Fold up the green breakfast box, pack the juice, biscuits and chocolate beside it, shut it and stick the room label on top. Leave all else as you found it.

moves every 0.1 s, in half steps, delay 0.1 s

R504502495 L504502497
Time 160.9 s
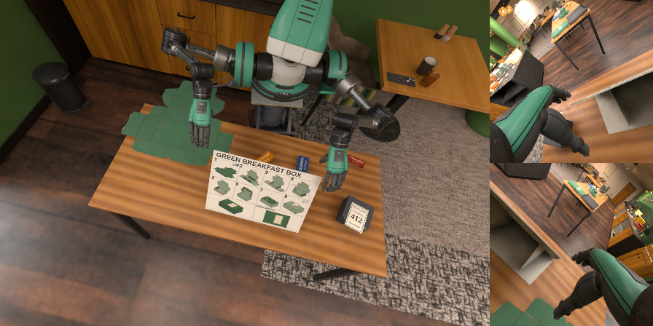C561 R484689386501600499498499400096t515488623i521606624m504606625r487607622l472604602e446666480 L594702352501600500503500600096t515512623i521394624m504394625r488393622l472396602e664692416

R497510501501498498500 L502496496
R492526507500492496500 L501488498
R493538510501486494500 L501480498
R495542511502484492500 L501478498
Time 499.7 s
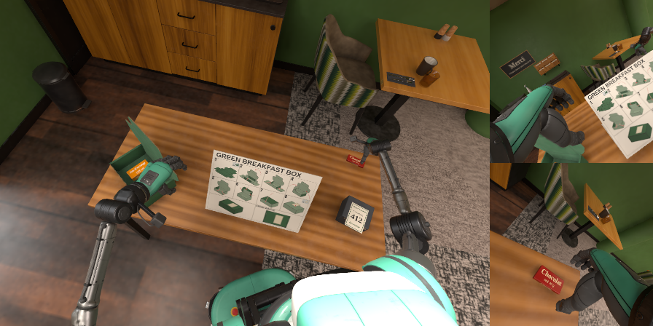C561 R669740403512599494547500588082t515498624i521595625m504596625r488596622l473593608e654687299 L467673329530590533466542416060t515491625i521416626m504416625r488416622l473413609e436664213

hold
R497526507t500505500i500494500m500495500r500495500l499494501
R492550512t500511500i500489500m500489500r500489500
R490558511t500503501i500498501m500499500r500494500l499500500
R494552508t500508500i500496500m500498499r500495500l500501499
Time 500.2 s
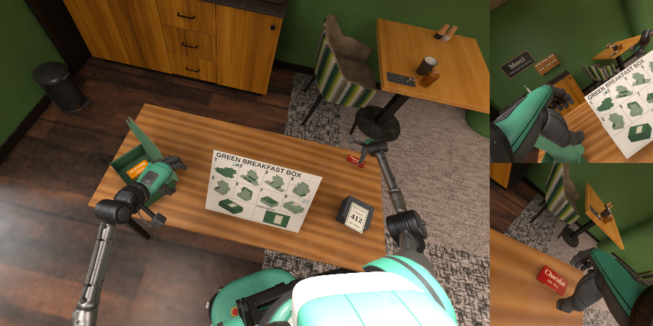C561 R668745404512599494547500588072t515503625i521589625m504591626r488590622l473586610e651688301 L467673329530590533466542416060t515491625i521416626m504416625r488416622l473413609e436664213

R498544504t500503500i500497500m500496500
R499536502t500501499i500498499m500495500r500497500
R500534500m500500501
R500530500t500505500i500497500m500499500r500499500
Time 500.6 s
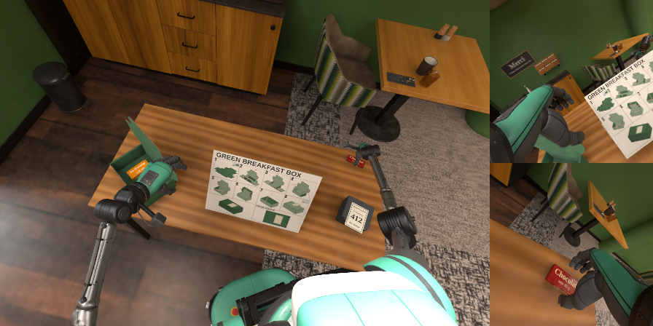C561 R668755406512599494547500588062t515508625i521586625m504586625r488586622l474583611e645689304 L467673329530590533466542416060t515491625i521416626m504416625r488416622l473413609e436664213

R500518500t500502500i500498500m500498500l499506498
Rt500504500i500497500m500498499l499504498
Rt500499500i500499500m500499500
R501502498498498499500
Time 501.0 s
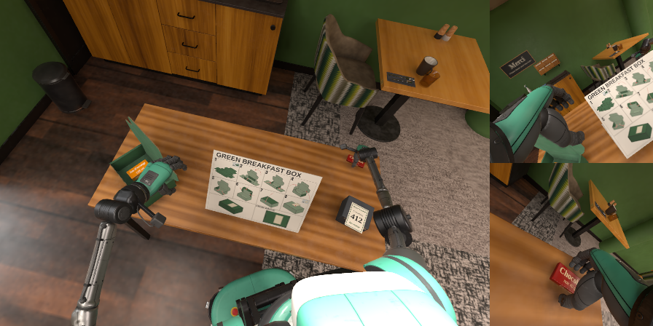C561 R668759406512599494547500588059t515510624i521585625m504585625r488585622l474584610e643689305 L467673329530590533466542416060t515491625i521416626m504416625r488416622l473413609e436664213

hold
Ri501499500
Rt500503500i501496500m500497500r500497500l499504499
R501500498t500508500i500491500m500492500r500492500l499499499
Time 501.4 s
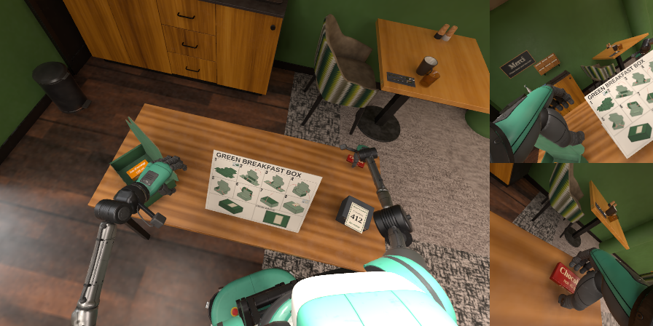C561 R668759406513599494546500589060t515510625i521585625m504585625r488585622l474584611e643689305 L467673329530590533466542416060t515491625i521416626m504416625r488416622l473413609e436664213

R500498500t500512500i500487500m500488500r500488500l499495499
R500498500t500511500i500488500m500488500r500488500
Rt500510500i500489500m500489500r500493500l499497498
Rt500498500i500496500m500499500r500494500l499494499
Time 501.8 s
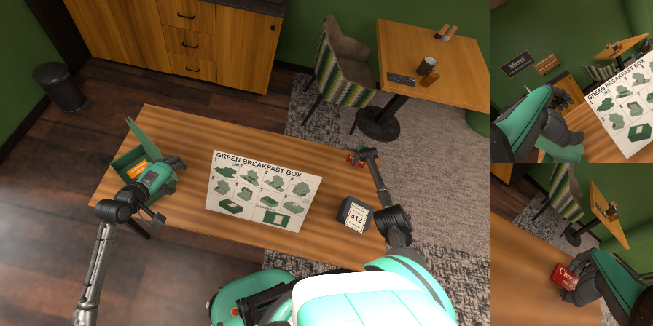C561 R668759406513599494546500589037t515520625i521573625m504572626r488571622l473579610e643689305 L467673329530590533466542416060t515491625i521416626m504416625r488416622l473413609e436664213

Rt500503499i500500499m500500499r500497500l499491500
Rt501509498i500499499m500499499
Rt501513497i500498499m500497498
Ri500496500r500498499
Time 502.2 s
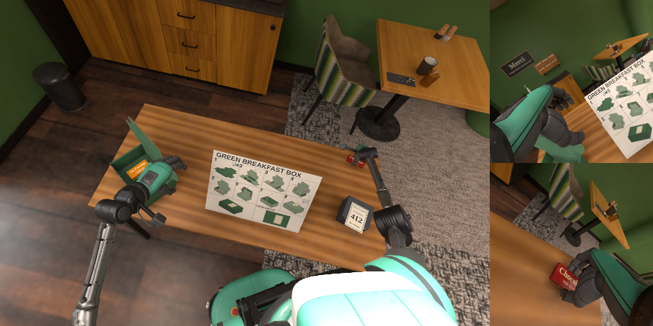C561 R668759406513599493546500589036t515521624i521572625m504572626r488568622l472570610e643689305 L467673329530590533466542416060t515491625i521416626m504416625r488416622l473413609e436664213

Rt500511498i500494499m500495499l500498500
Ri500493499
Rr500499500
Rt499510498
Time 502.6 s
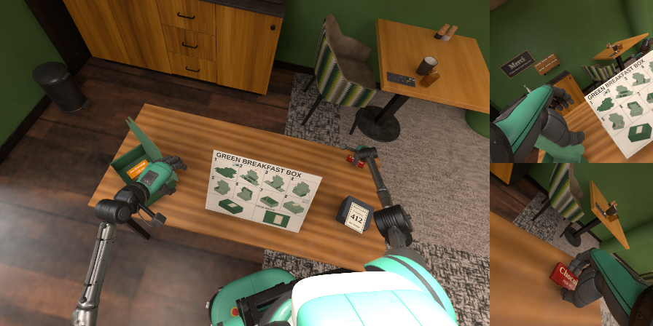C561 R668759406513599493546500589035t516522624i521573625m504572625r488567621l472568610e643689305 L467673329530590533466542416060t515491625i521416626m504416625r488416622l473413609e436664213

R500496500
R501478498
R501454498
R500430500
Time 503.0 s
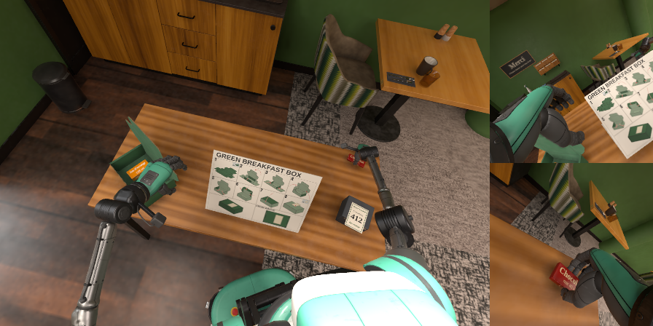C561 R668757406513599493546500589035t515521624i521572625m504572626r487567621l472568610e644689304 L467673329530590533466542416060t515491625i521416626m504416625r488416622l473413609e436664213

R500410500
R496396498e538474489
R492388498501498503500e537468491
R483384494501494503500
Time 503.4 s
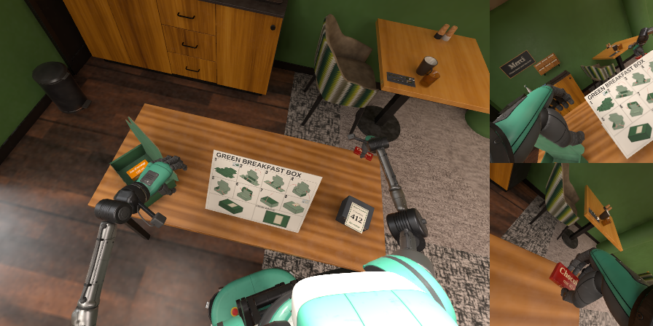C561 R667736406513599494546500589035t515521624i521572625m504572626r487567621l472568610e652686301 L467673329530590533466542416060t515491625i521416626m504416625r488416622l473413609e436664213

R475380488503488504500
R466380484504484506500
R459380483504482506500
R455380483504482506500
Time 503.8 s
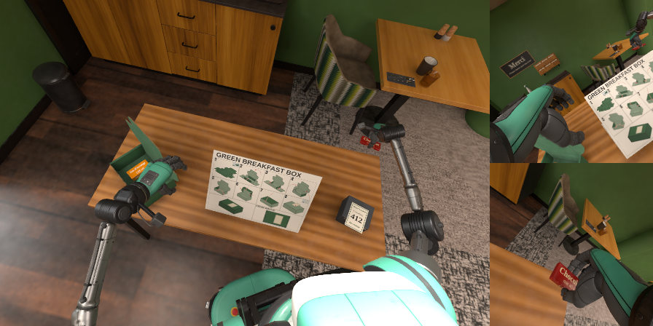C561 R661710403510599498537498593035t515521624i521572625m504572626r487567621l472568610e659680298 L467673329530590533466542416060t515491625i521416626m504416625r488416622l473413609e436664213

R455380483504482506500
R456380481504482506500
R452384479503480508500
R437402474505472509500
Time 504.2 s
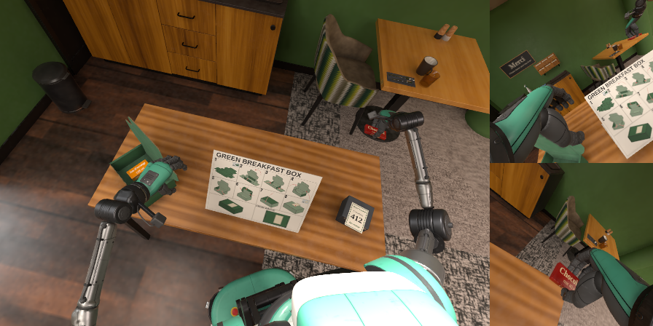C561 R651685399507600502524496597035t515521624i521572625m504572626r487567621l472568610e662674299 L467673329530590533466542416060t515491625i521416626m504416625r488416622l473413609e436664213

R417426465508464511500e508490497
R401460457509456513500e514504485
R390486452510452516500
R386498450510450516500
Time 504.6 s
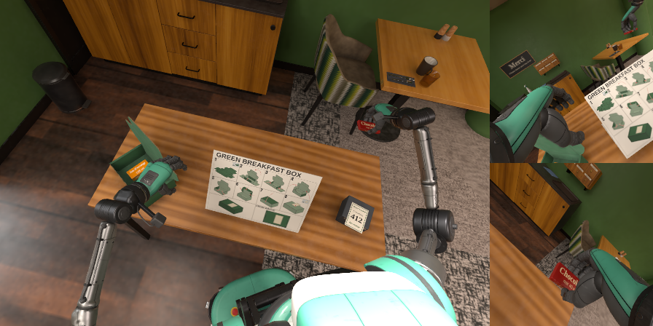C561 R632671391497600509496491599035t515521624i521572625m504572626r487567621l472568610e663672299 L467673329530590533466542416060t515491625i521416626m504416625r488416622l473413609e436664213

R384502451510448516500
R384502451510448516500
R384502451510450516500
R383502453512450517500
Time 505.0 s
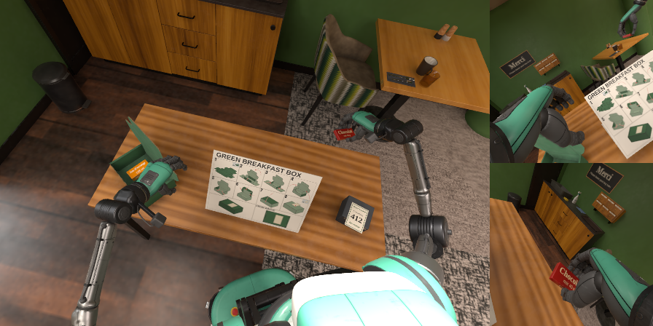C561 R607671380483598514461480590035t515521624i521572625m504572626r487567621l472568610e663679296 L467673329530590533466542416060t515491625i521416626m504416625r488416622l473413609e436664213

R383502453512448517500
R385502452509448518500
R385502454509450518500
R383502453510450516500
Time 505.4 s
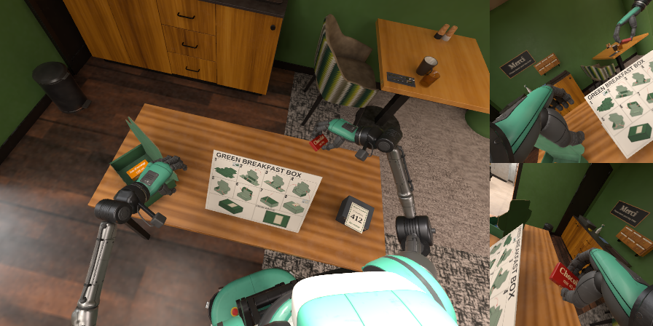C561 R581671369467594512434468567035t515521624i521572625m504572626r487567621l472568610e657686297 L467673329530590533466542416060t515491625i521416626m504416625r488416622l473413609e436664213

R390502456511452514500
R431502474506470510500
R476500491502490505500
hold
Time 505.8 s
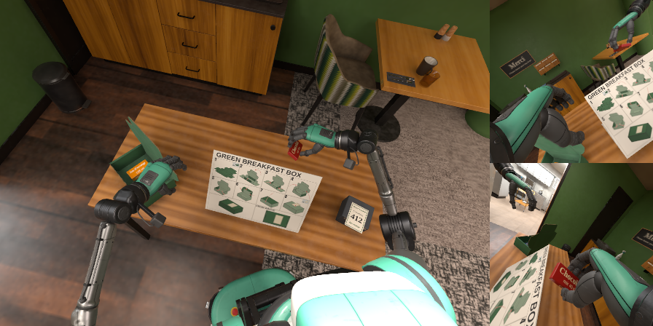C561 R563672362458590508421459545035t515521624i521572625m504572626r487567621l472568610e647691301 L467673329530590533466542416060t515491625i521416626m504416625r488416622l473413609e436664213

hold
hold
hold
B500501499
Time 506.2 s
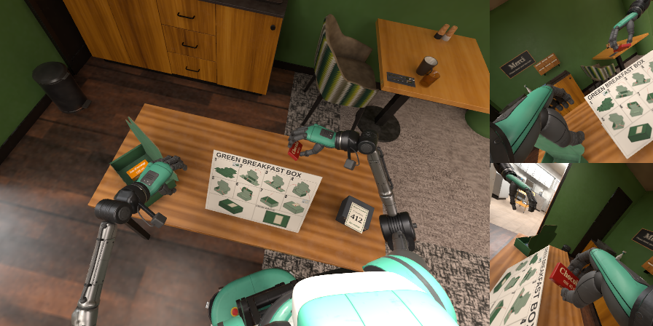C561 R563672362457590507421458545035t515521624i521572625m504572626r487567621l472568610e647692301 L467673329530590533466542416060t515491625i521416626m504416625r488416622l473413609e436664213

B500504498
B499507496
B499510494
B499513492
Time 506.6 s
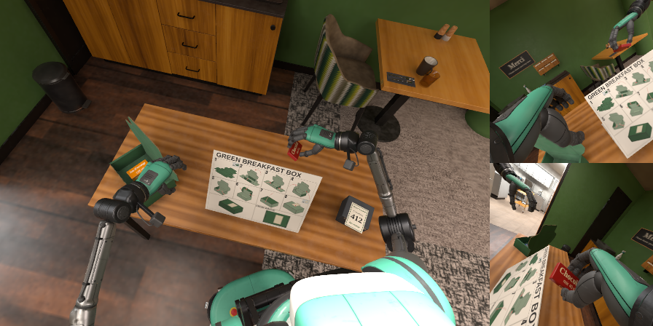C561 R562672361457590508422458546035t515521624i521572625m504572626r487567621l472568610e646692300 L466673329530590533465542416060t515491625i521416626m504416625r488416622l473413609e434664214

B499516491
B498518490
B498521488
B498524486
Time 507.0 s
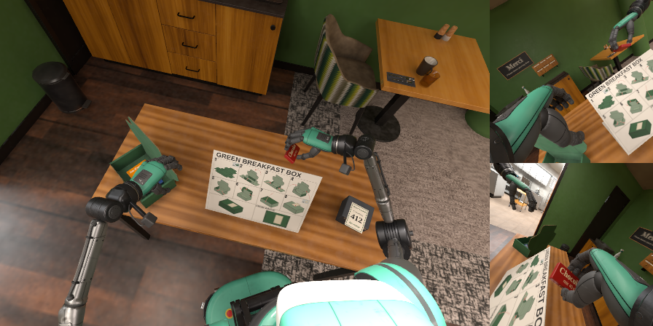C561 R559672358457590509423458548035t515521624i521572625m504572626r487567621l472568610e642692295 L462673329531590532463542417060t515491625i521416626m504416625r488416622l473413609e428664214

B498526485
B498529483
B498531482
B498534480
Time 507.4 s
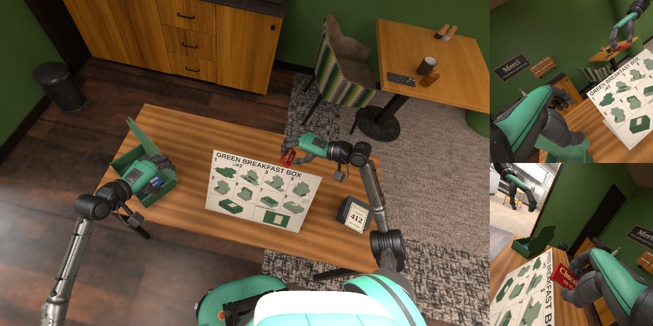C561 R555672353457590511425458552035t515521624i521572625m504572626r487567621l472568610e635692286 L457673329532590530459542419060t515491625i521416626m504416625r488416622l473413609e417664216

B497536479
B497539478
B497541477
B497543475
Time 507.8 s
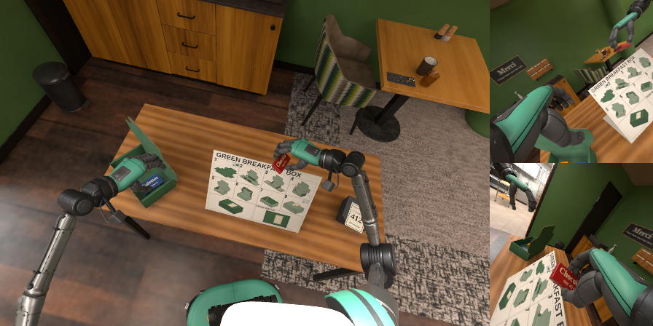C561 R549672348458590513428458556035t515521624i521572625m504572626r487567621l472568610e624692276 L450673329534590528454542422060t515491625i521416626m504416625r488416622l473413609e403664219

B497544474
Rt501510499i499494499m500494498 B497546473
B497549472
B497551470
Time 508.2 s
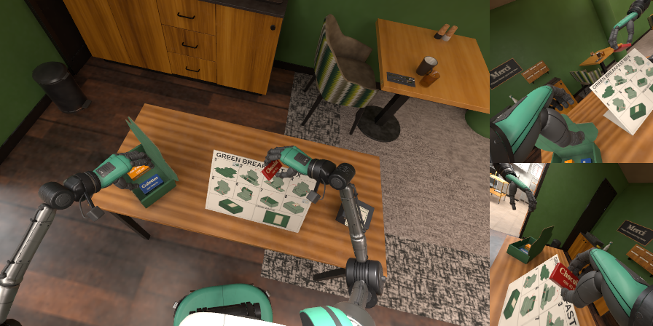C561 R540672341459590517434458562035t515521624i521572625m504571625r487567621l472568610e610692264 L439673331536590525448542426060t515491625i521416626m504416625r488416622l473413609e385664225

B497552470
B496553469
B496554468
B497556467
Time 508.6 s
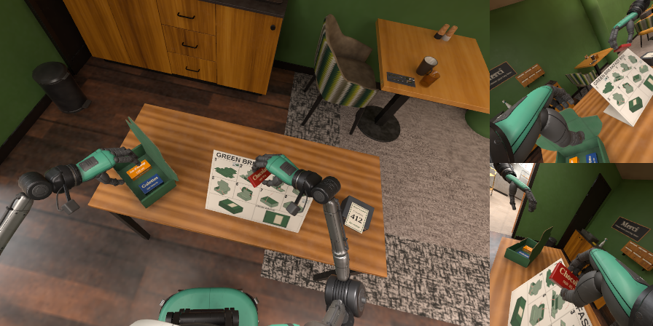C561 R529672334461590521440458568035t515521625i520572625m504571625r487567621l472568610e592692251 L428673333539590522441542431060t515491625i521416626m504416625r488416622l473413609e364664232

B497557467
Rt500511498m500495498 B496558467
B496558466
B497559466
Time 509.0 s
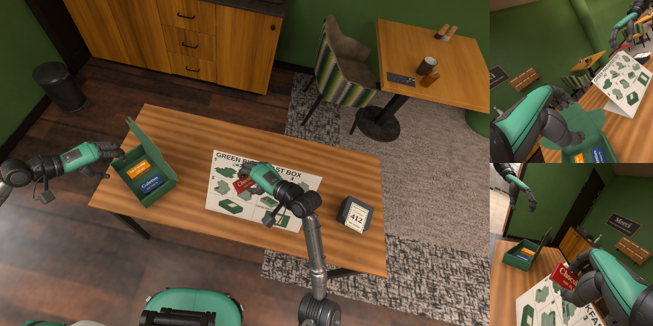C561 R517672327464590525447458574035t515521625i520572625m504571625r487567621l472568610e572692238 L416673337541590518434542437060t515491625i521416626m504416625r488416622l473413609e343664243

B497560465
B496561465
B496561465
B496560465
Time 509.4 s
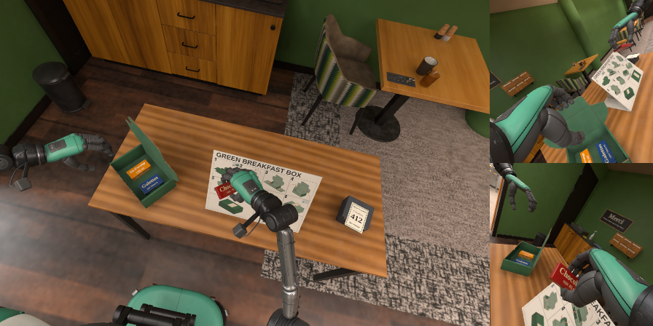C561 R504672322466590528455458579035t515521625i520572625m504571625r487567621l472568610e549692228 L405673343542590513428542445060t515491625i521416626m504416625r488416622l473413609e322664257

B497560465
B497561465
B496561465
B496560465
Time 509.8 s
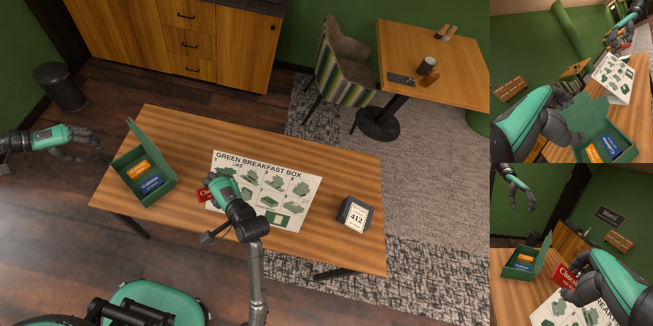C561 R490672318470590532464458583035t515521625i520572625m504571625r487567621l472568610e524692220 L394673349543590509423542453060t515491625i521416626m504416625r488416622l473413609e302664273

B496559465
Rt499511498 B497559466
R502500501 B497558466
B497557467
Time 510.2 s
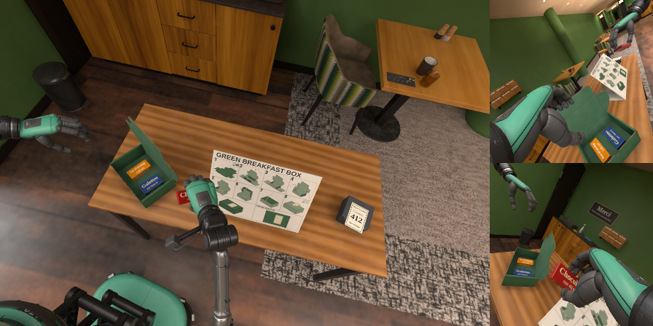C561 R476671316473590535473458587035t515521625i520571625m504571625r487567621l472568610e500692215 L383673357544590504418542461060t515491625i521416626m504416625r488416622l473413609e284664291

B496556468
B496554469
B496553469
B497552469
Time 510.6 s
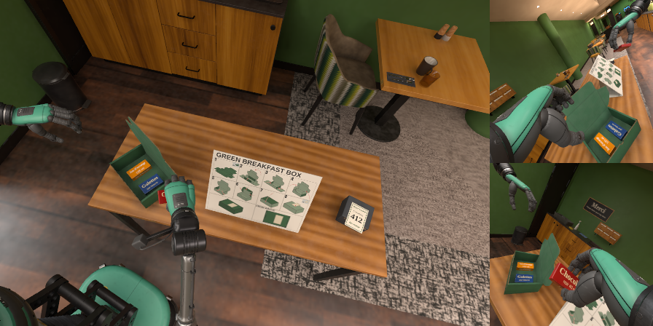C561 R462671315477590537481458589035t514521625i520571625m504571625r487567621l472568610e476692212 L374673365544590500415542469060t515491625i521416626m504416625r488416622l473413609e269664309

B497551470
B497549472
B497547473
B497545474
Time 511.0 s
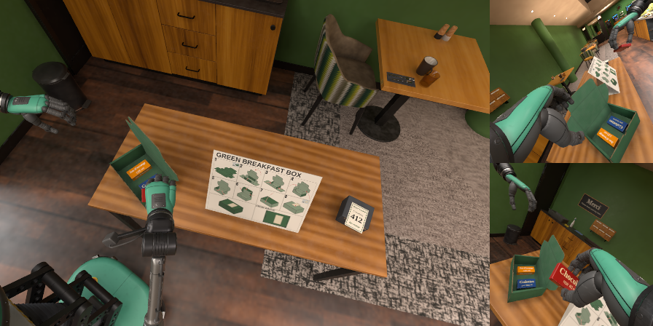C561 R451672316480590539489458590035t514521625i520571625m504571625r487567621l472568610e455692212 L367673373544590496412542477060t515491625i521416626m504416625r488416622l473413609e257664327

B497543475
B497540476
B497538478
B497536479
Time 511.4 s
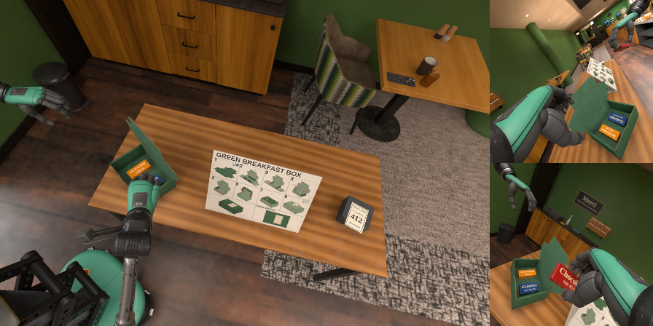C561 R441671317483590541496458591035t514521625i520571625m504571625r487567621l472568610e437692213 L362673380544590493411542484060t515491625i521416626m504416625r488416622l473413609e249664343

B498534480
B498532481
B498530483
B498527485
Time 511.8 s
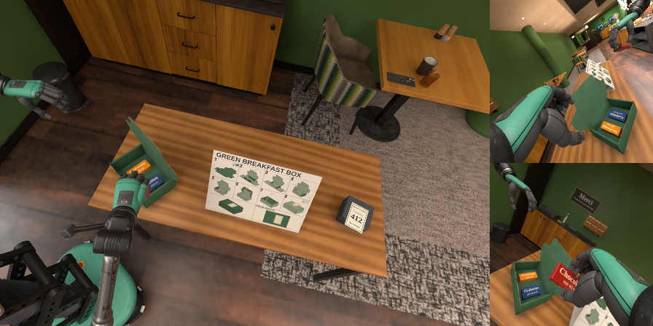C561 R433672318486590541501458591035t514521625i520571625m504571625r487567621l472568610e422692215 L358673386543590490410542489060t515491625i521416626m504416625r488416622l473413609e243664356

B498524487
B498521488
B498518489
B498515491
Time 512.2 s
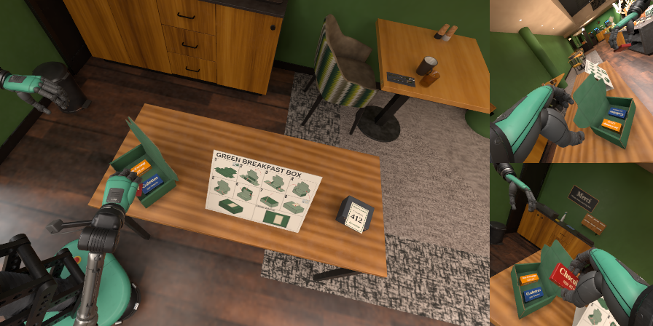C561 R427671320487590542505458591035t514521625i520571625m504571625r487567621l472568610e412692217 L355673391543590488410542493060t515491625i521416626m504416625r488416622l473413609e239664366

B499513492
B499510494
B500507496
B500505498
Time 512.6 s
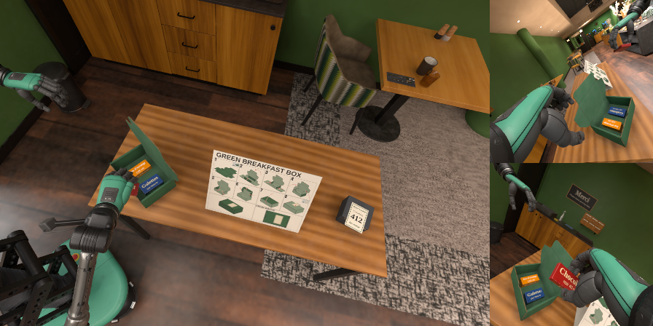C561 R425672320488590542507458591035t514521625i520571625m504571625r487567621l472568610e406692218 L354673393543590487410542495060t515491625i521416626m504416625r488416622l473413609e237664371

hold
hold
hold
R501500498 L501500498
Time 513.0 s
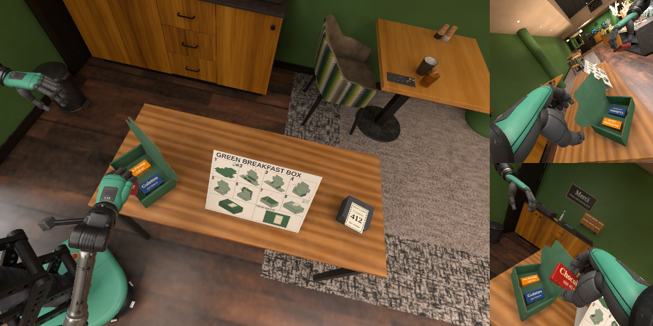C561 R424672321488590542507458591035t514521625i520571625m504571625r487567621l472568610e405692218 L354673393543590487409542495060t515491625i521416626m504416625r488416622l473413609e236664372

R500510500e501508498 L500510500e504518502
R499524502e504522497 L499526502e506540501
R501540503e506536496 L502540501e507556503
R504550502499500502500e506544496 L504550502499500502500e507562503
